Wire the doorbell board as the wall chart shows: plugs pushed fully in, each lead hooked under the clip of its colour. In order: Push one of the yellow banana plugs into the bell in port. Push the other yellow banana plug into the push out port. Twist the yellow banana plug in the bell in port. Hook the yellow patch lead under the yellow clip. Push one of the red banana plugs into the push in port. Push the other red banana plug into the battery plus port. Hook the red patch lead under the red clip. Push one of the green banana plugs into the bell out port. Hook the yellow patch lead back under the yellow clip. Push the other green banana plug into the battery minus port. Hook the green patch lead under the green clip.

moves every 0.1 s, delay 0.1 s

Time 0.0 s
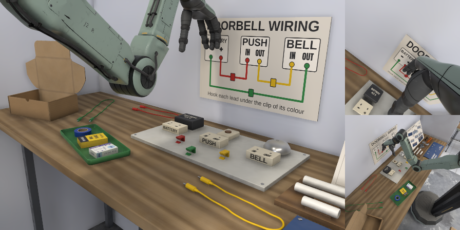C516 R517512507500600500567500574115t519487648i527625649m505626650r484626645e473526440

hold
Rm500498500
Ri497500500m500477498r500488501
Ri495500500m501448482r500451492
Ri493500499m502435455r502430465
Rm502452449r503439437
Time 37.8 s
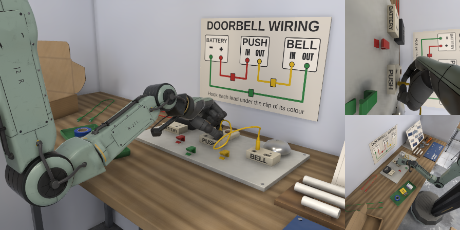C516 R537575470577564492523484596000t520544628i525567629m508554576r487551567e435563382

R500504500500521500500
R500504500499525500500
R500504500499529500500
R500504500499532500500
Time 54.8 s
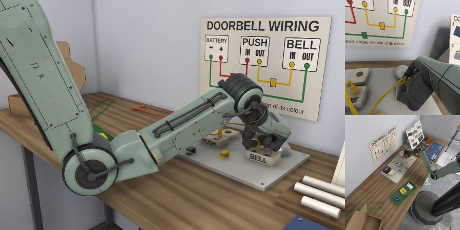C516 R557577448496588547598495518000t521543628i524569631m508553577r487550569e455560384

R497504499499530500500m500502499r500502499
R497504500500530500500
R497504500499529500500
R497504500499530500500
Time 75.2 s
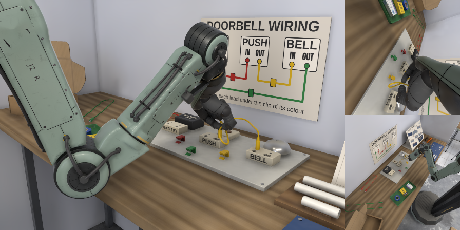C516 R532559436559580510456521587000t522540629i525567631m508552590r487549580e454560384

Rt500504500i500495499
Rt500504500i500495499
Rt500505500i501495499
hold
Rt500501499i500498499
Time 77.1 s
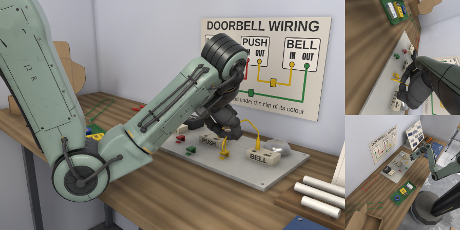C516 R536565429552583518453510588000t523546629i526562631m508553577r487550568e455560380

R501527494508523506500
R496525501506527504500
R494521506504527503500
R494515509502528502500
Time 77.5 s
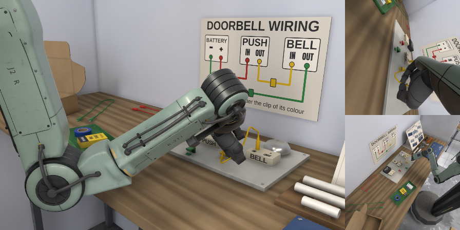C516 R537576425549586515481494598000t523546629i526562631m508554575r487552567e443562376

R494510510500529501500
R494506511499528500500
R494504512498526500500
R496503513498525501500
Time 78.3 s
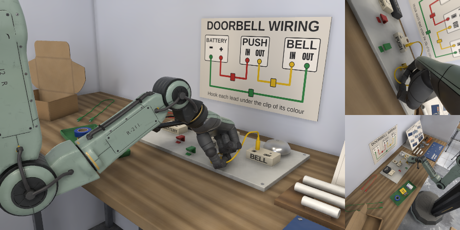C516 R534584433539588474558498581000t523546629i526562631m508554575r487552567e431563376

R501501506499507500500
hold
hold
R506501506499503500500
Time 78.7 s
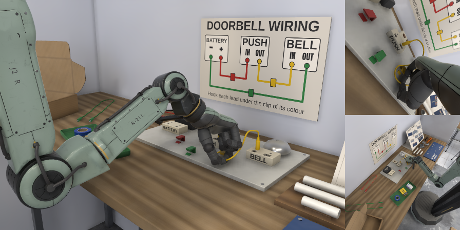C516 R534584436533588467571499570000t523546629i526561630m508554575r487552567e435563380

R512501511499507500500
R514501513499509500500
R514501512500509500500
R514501512500509500500
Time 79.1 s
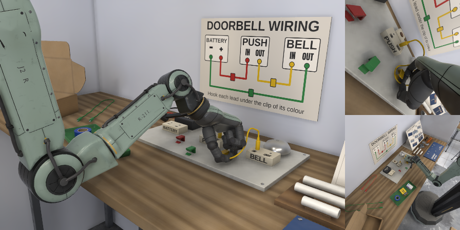C516 R538584439530588464577500563000t523546629i526561630m508554575r487552567e440562385

R513501512500508500500
R509501508
R503501502500501500500
hold
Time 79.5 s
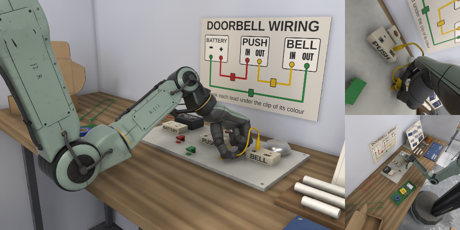C516 R543584444526588461584500555000t523546629i526561630m508554575r487552567e446561391

R501501500
hold
Rt500503498i500499498m500499503r500499503
Rt500496499i499508500m500498509r500497507
Rt500491500i498515500m500499509r500499509
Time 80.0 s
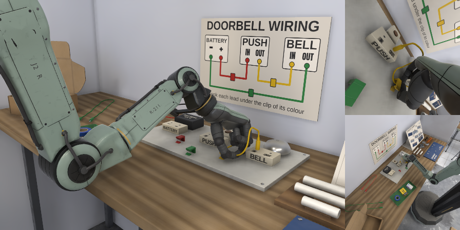C516 R543584444526588461584500554000t523546629i526561630m508554576r487552567e446561391

Rt500490501i497516501m500500507r500498510
Rt500492501i497513501m500500507
Rt500497500i498509501
hold
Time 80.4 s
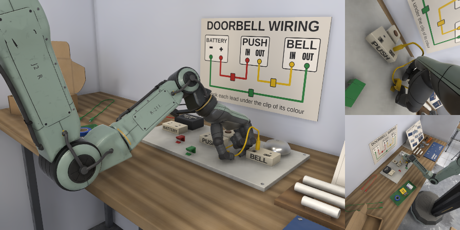C516 R543584444526588461584500555010t522536629i524577630m508552586r487549579e446561391

R500498501i499502500
R498491504t500503499i500496499m500500499r500500499
R494482507t500506498i501492498m500499496r500500496
R486476504t501505499i501494499
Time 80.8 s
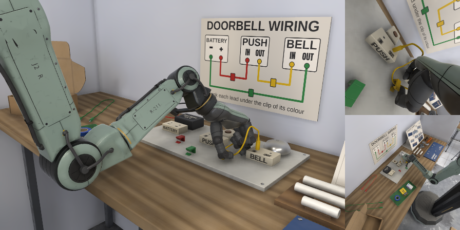C516 R543582444526588461584500555012t522535628i523581630m508552590r487548580e447560391

R478474498t500502500m500500496r500500496
R471477488t500496502i500502502m500501502r500500503
R469481482i499504502m500501504
R476479492502499499500t500496501
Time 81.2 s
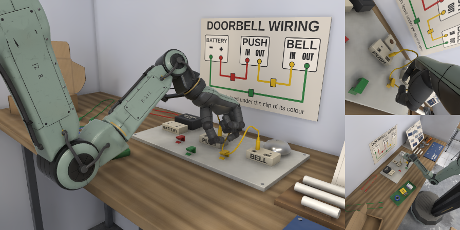C516 R534572444526588461584499555005t522539628i524575630m508552586r487548576e444561391

R485474507505497496500
R486472521507494495500i500500499
R483472531509492495500
R480476537511491496500i500499500
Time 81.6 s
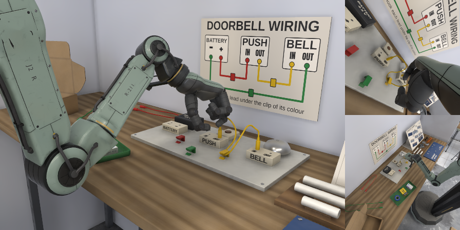C516 R525561446533589469580490559011t522535629i523578631m508552590r487549579e441562389

R478482540511490497500
R478487543511490499500
R478491544511490500500
R479494545511490501500
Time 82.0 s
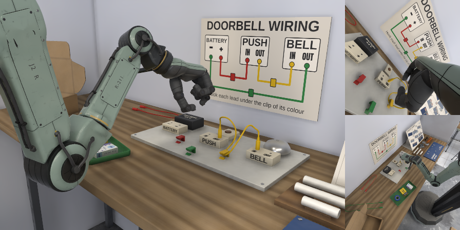C516 R516552464540591489570476567011t522535629i523578631m508552590r487549580e440561391

R479496545512491502500
R478498546512491503500
R478500546511491504500
R479501546511492506500
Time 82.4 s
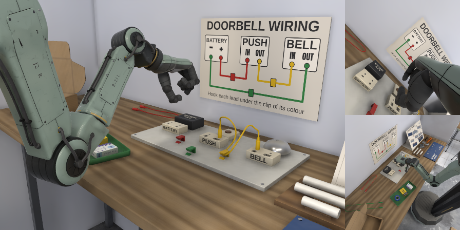C516 R506550485539592510561466571011t522535629i523578631m508552590r487549580e439561395

R480503546511492507500
R480505546511492507500
R480506546510493508500
R480507545509494509500
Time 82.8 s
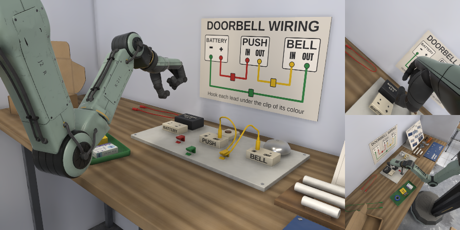C516 R495551509526592530556460573011t522535629i523578631m508552590r487549580e440559403

R480509546509494510500
R481511546508495510500
R481512546507496511500
R481513545505496511500
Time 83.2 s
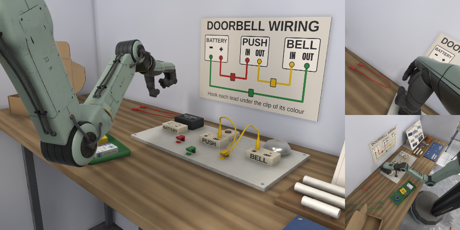C516 R487555528512591541556460573011t522535629i523578631m508552590r487549580e441557409

R481514546504496511500
R481516546503496511500
R482518545501497511500
R482519544499498511500
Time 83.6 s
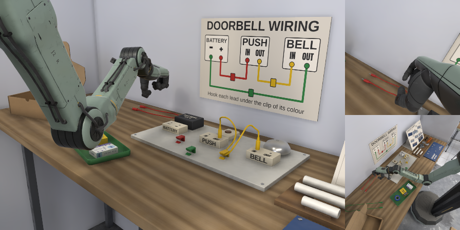C516 R477561548494589545557466574011t522535629i523578631m508552590r487549580e443551420

R482520543497498510500
R483521538495498508500
R485522531494498507500
R489521523493499505500
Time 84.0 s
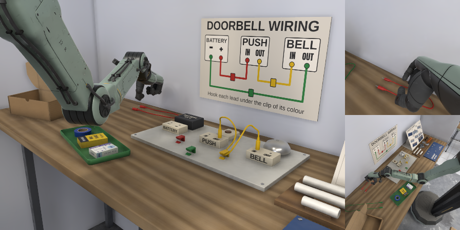C516 R468569567480589540559478578011t522535629i523578631m508552590r487549580e445541436

R492518515492499503500
R496511507
hold
R501500499500501500500
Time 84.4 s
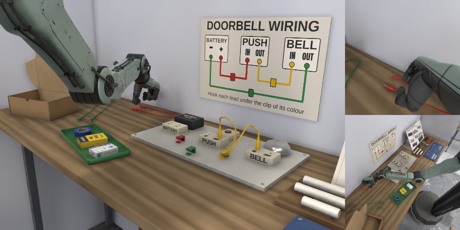C516 R464577574474592531558489581011t522535629i523578631m508552590r487549580e445532446

hold
R500500500
R498503502
R490512508501500502500
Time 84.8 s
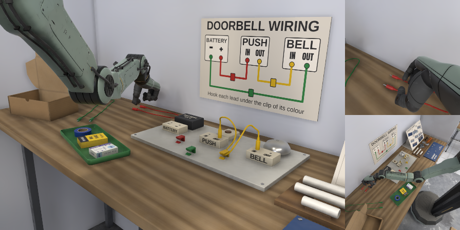C516 R464577574474591531559489580011t522535629i523578631m508552590r487549580e445533446

R482520513502500503500
R483522512
R489519507
R495514503
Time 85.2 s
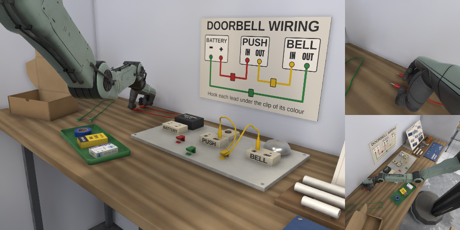C516 R458584578472590532559490580011t522535629i523578631m508552590r487549580e444529449

R499511500
R500506499
hold
R500505500
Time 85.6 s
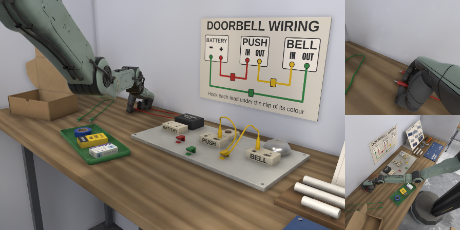C516 R457588579472590533559489580010t523536628i523578631m508552590r487549580e443528451

Rt498498501
hold
R500503500
R500502500t498500501i500498499
R500501500t499503501i501495500
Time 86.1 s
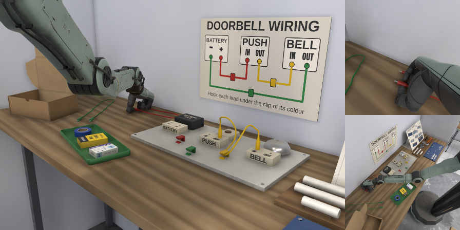C516 R457588579472590533559490580010t523536628i523578631m508552590r487549580e443528451

Ri501495500
Rt500504500i501495500
Ri501495500
Ri500495500
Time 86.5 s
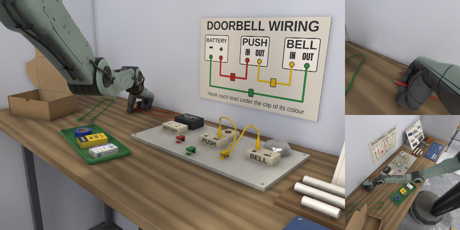C516 R457588579472590533559490580003t523539628i525571631m508552590r487549580e443528451

Rt499502500i500495500
Rt499503501i499500500
Rt499503501i500501500
Rt499500500i501498499
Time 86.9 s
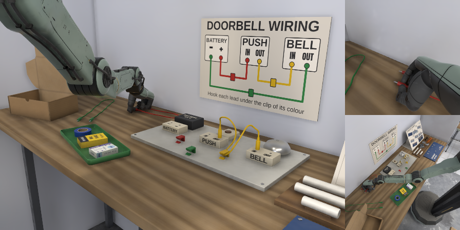C516 R457588579472590533559490580000t523541629i524568631m508552590r487549580e443528451

Rt500501498i501495498m500500498r500500498
R501499500m500500496r500500497
R501495500t500503499i500496499r500500497
R500491500m500500497r500500497
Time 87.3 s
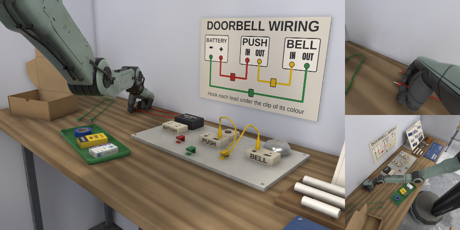C516 R457587579472590532559490580000t522541628i525566630m508552587r487549577e443528450

R500488500t501505499i501496499m500500496r500500497
R500486500i501495498r500500497
R500486500t501505498m500500496r500500497
R500491500m500500496r500501497
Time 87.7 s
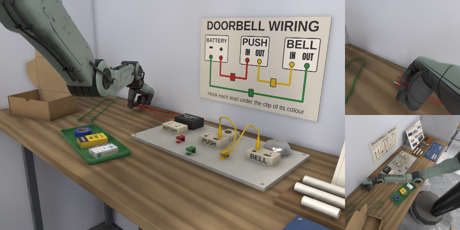C516 R457581579472590533559489580000t523542629i525566631m508553582r487549573e443529450

Rr500501497
Rm500500496r500501497
hold
R500499498m500501497r500501497
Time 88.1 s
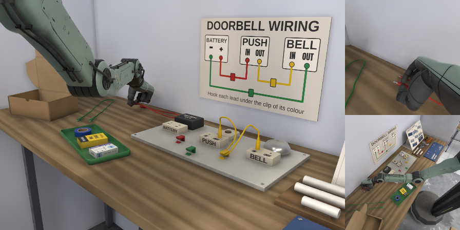C516 R457581579472590533559490580000t523542629i525566631m508553578r487550570e443529450

R504495488498499497500
R508490477495498494500
R511485468493498492500t501506498i501494497r500501499
R514482462491498491500t501507497i501493496
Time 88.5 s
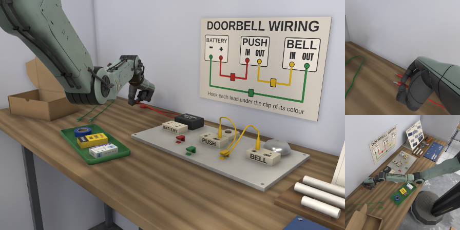C516 R460577570479594527557490582000t523542629i525566631m508554576r487551567e443535444

R515482459490498490500t501508497
R516483458490497489500t501509496i502491495
R517484458490497489500t501510496i502490495
R518484458490497489500t501511495i502489494
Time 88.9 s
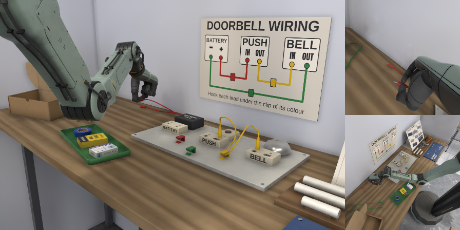C516 R467570553492599515553492584000t523542629i525566631m508554576r487551567e442541437

R519485458489498489500
R520486458489498490500
R521487458489498490500
R523488459490497488500
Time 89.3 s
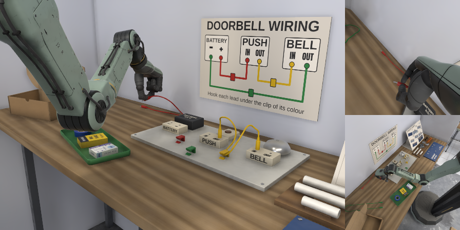C516 R476564534507600501549495587000t523542629i525566632m508554576r487551567e442545431

R523490460490497486500
R524492460490497483500
R526495460490497481500
R528497461490497479500
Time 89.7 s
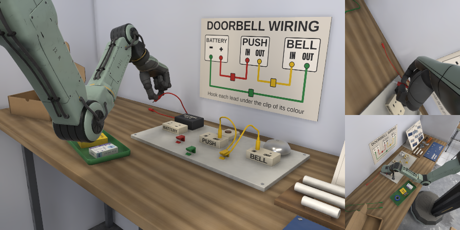C516 R489559514533593488544496590000t523542629i525566632m508554576r487551567e442551421

R530500463490497479500
R532503465491497479500
R534505467491497479500
R535507468491497478500
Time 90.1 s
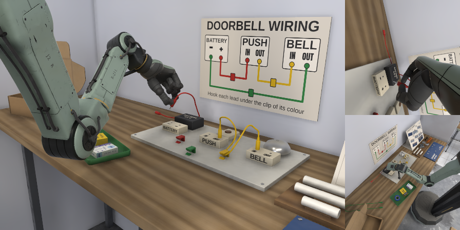C516 R504559498561576478538496592000t523542629i525566632m508554576r487551567e439557409

R535510468491497479500
R534511469491497479500
R532512472492497481500
R529513476494497483500
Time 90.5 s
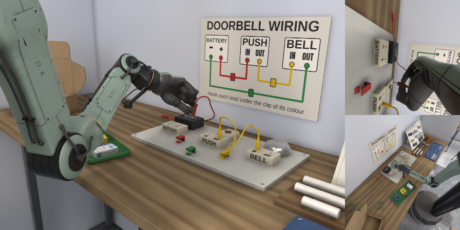C516 R519562485580554474533497594000t523542629i525566632m508554576r487551567e437560398

R523513481496498489500
R517511487498499494500
R510507494t501509496i502491494
R503503498t501506497i502494496
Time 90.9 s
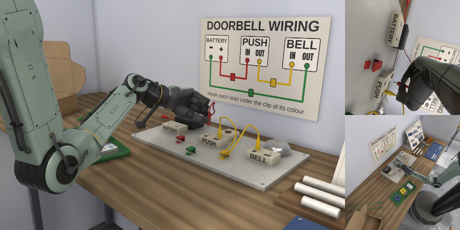C516 R528567478587541473531498595000t523542629i525566632m508554576r487551567e436562389

Rt501505498i501494497
hold
hold
R500505500
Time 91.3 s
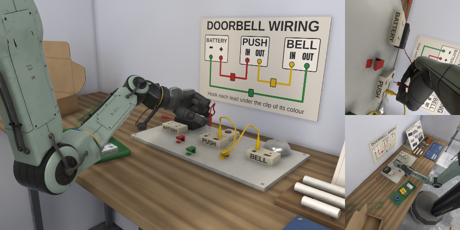C516 R529567478587541473530497595000t523542629i525566631m508554576r487551567e436562389

R501510501
R501509500
R500506500
R500505500
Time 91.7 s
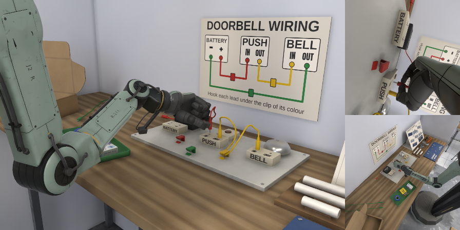C516 R529570478587541473531498595000t523542629i525566632m508554576r487551567e435562388

R500505500
R500504500
hold
Ri501494496
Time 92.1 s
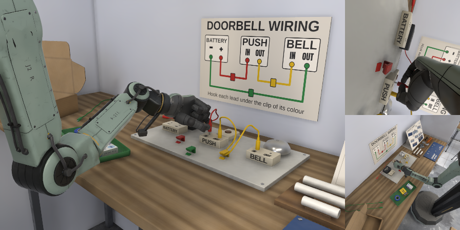C516 R529572478587541473530497595000t523542629i525566632m508554576r487551567e435562388

Rt501507497i501493496
Rt501508496i502492495
Rt501509496i502491495
Rt502511495i503489493
